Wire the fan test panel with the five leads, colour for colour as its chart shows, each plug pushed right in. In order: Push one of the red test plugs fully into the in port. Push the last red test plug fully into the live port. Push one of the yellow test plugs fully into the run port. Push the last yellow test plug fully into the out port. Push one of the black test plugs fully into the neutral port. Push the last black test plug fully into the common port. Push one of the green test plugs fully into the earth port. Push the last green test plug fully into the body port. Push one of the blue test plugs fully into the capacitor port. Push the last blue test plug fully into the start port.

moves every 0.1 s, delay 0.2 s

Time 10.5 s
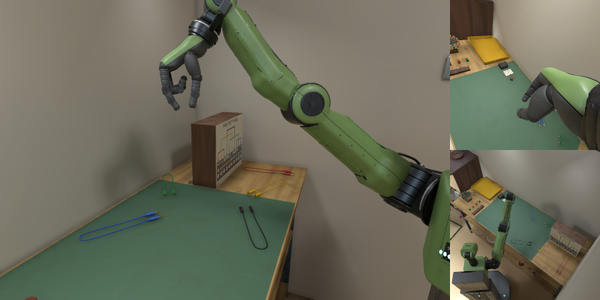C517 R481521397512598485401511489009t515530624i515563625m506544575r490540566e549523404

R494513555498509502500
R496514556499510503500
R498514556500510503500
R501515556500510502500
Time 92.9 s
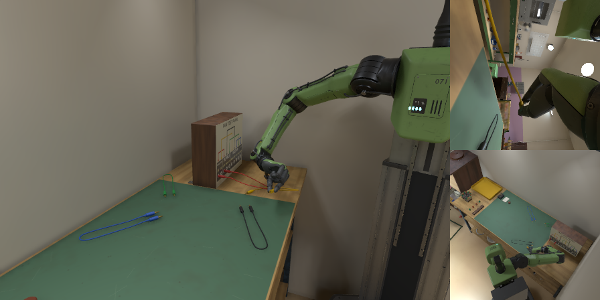C517 R547603463462536415580467450001t513533626i517554626m507544566r490542559e581535539

R481509475506514518500t503518495i501490497m500500498r500500498
R478509477507516518500t503519494i501489496
R477508480508516517500t504520494i502488496m500501498r500501498
R477507482508516517500t504521493i503485494
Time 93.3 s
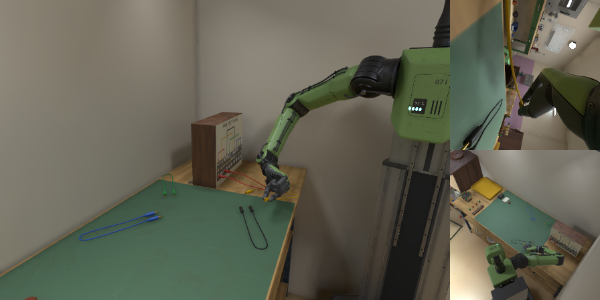C517 R540606452441529425577491436001t513533626i516554626m507544565r490542558e584540539

R477506484510516516500i503483494
R478504485511516514500m500500499
R480502487512516512500t503519494
R482501488513516511500
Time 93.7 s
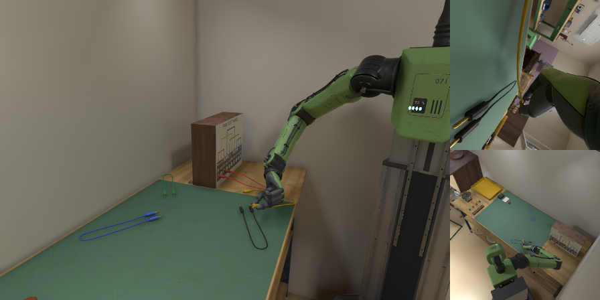C517 R530608445420520444559516421000t513536625i517556627m507545564r490543556e591550537

R485500490515515510500
R488498491516514508500
R491497492516513506500t503517494i502484494
R494496493517513504500t503513496i502488496
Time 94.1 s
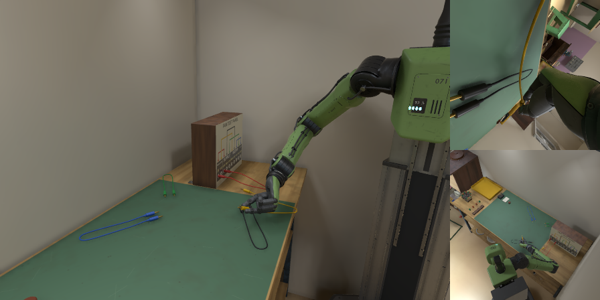C517 R521608441406513469533542416000t513536625i516556627m507545563r490543556e598564529

R498495493518512502500t503512497i502489497
R503493494518510499500m500499501r500499501
R507493494518508497500t502512497m500499502
R511492494518506495500t502513496i502488496
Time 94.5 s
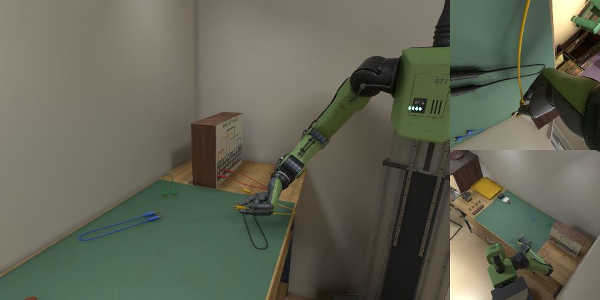C517 R519606438402514489517563424000t514536626i516557627m507545563r490543556e603575518

R515491494517504493500t502516495i502488496
R517491495516503492500t502514496i501489497
R516492496513501492500t501515496i501487496
R513494497509500494500t502515495i502485495m500501499
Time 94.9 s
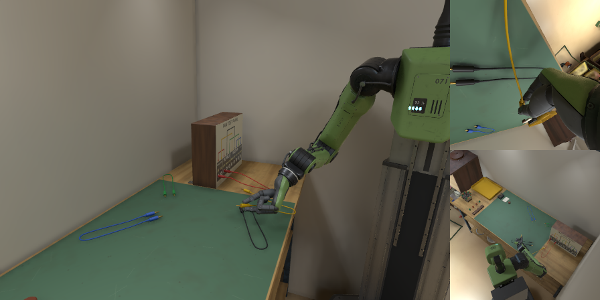C517 R523603437402521500516577438000t514536626i517556627m507544565r490542557e606583508

R507497498505500496500t502514496r500501499
Rt502511497i502489497r500501500
R500500500m500499501r500500501
hold
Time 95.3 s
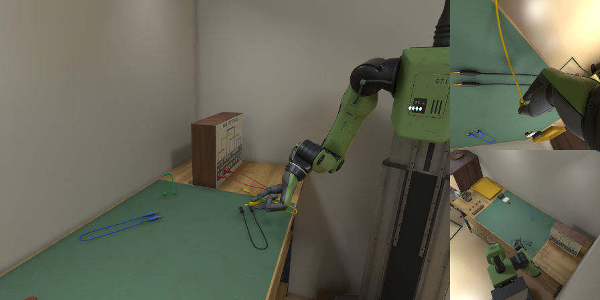C517 R529601435404529504523583450000t513536626i517556627m507545564r490543556e607587498

Rm500499502
hold
B500500495
B500500485
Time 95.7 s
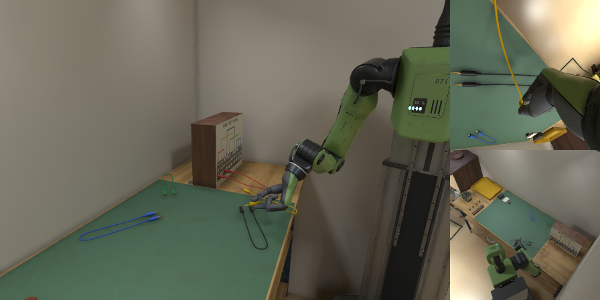C517 R528601435404529504523583450000t513535626i517556627m507544565r490543558e607587498

B500500472
R500500501 B500500460
B500500450
R501500501 B500500440
